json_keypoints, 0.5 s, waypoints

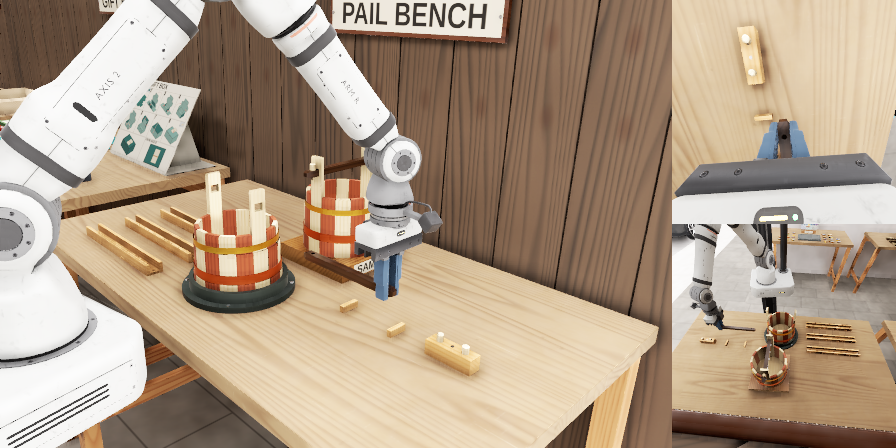R 505 -280 108, 0 -1 -100, -98 19 0, 15. Base. Camera -257 -725 547, 76 55 -35, 59 -81 1
{"arm": {"points": [504.9, -279.2, 228.5, 522.5, -283.7, 108.6, 487.9, -276.9, 108.4]}, "base": [0.0, 0.0, 0.000]}

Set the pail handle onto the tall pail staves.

{"arm": {"points": [450.8, -226.2, 314.2, 460.5, -229.0, 194.2, 440.9, -224.9, 194.2]}, "base": [0.2, 0.0, 0.000]}
